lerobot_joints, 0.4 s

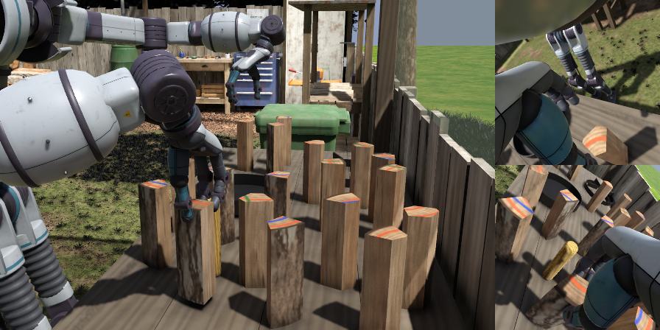R joints 8 61 10 114 91 -81 -43, 494 -430 1043, 0 0 -100, 47 88 0, 44, tips 21 25 153, 30 89 154, 6 89 154. L joints 87 62 -76 76 114 -114 -122, 597 502 1117, 1 0 -100, 79 61 0, 91, tips 22 -2 153, 30 -113 154, 6 -114 154. Torso joints 559. Base. Camera 563 -1286 1344, 2 97 -26, 100 -2 -1
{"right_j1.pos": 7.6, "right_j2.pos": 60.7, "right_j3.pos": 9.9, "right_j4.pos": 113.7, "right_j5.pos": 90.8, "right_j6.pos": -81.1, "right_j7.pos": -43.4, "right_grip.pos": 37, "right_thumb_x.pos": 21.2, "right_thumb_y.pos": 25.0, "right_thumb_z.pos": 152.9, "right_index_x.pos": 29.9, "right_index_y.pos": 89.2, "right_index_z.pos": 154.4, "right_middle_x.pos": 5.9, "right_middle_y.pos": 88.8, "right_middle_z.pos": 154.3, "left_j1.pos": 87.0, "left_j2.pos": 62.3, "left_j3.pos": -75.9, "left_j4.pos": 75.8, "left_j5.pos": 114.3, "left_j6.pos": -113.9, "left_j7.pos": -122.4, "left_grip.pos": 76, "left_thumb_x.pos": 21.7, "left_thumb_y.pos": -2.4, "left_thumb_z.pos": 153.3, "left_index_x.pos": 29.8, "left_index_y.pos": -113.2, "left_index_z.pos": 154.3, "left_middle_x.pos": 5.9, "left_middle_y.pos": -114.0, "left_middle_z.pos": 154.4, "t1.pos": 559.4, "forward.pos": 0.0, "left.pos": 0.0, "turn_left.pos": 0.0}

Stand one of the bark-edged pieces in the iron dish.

{"right_j1.pos": 13.7, "right_j2.pos": 66.0, "right_j3.pos": 12.2, "right_j4.pos": 116.5, "right_j5.pos": 95.7, "right_j6.pos": -84.5, "right_j7.pos": -33.3, "right_grip.pos": 24, "right_thumb_x.pos": 24.6, "right_thumb_y.pos": 59.2, "right_thumb_z.pos": 143.3, "right_index_x.pos": 29.5, "right_index_y.pos": 67.0, "right_index_z.pos": 148.4, "right_middle_x.pos": 6.1, "right_middle_y.pos": 77.3, "right_middle_z.pos": 150.7, "left_j1.pos": 86.9, "left_j2.pos": 62.3, "left_j3.pos": -75.9, "left_j4.pos": 75.7, "left_j5.pos": 114.3, "left_j6.pos": -113.9, "left_j7.pos": -122.5, "left_grip.pos": 77, "left_thumb_x.pos": 21.8, "left_thumb_y.pos": -2.0, "left_thumb_z.pos": 153.2, "left_index_x.pos": 29.8, "left_index_y.pos": -113.2, "left_index_z.pos": 154.3, "left_middle_x.pos": 5.9, "left_middle_y.pos": -114.2, "left_middle_z.pos": 154.4, "t1.pos": 559.7, "forward.pos": 0.1, "left.pos": 0.0, "turn_left.pos": 0.0}
